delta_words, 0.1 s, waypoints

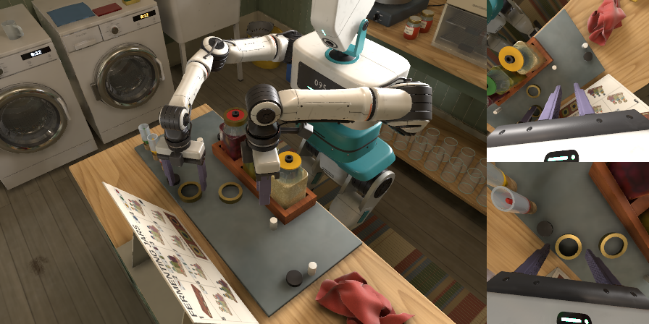R -200 881 762, 0 100 0, 97 0 -23, 91. L 23 696 566, 0 100 0, 12 0 -99, 32. Base. Camera 1824, -2 72 69, 100 3 0

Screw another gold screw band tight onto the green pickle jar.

R right 2 down 23 tipaway 0 L right 0 tipaway 0 B500500500
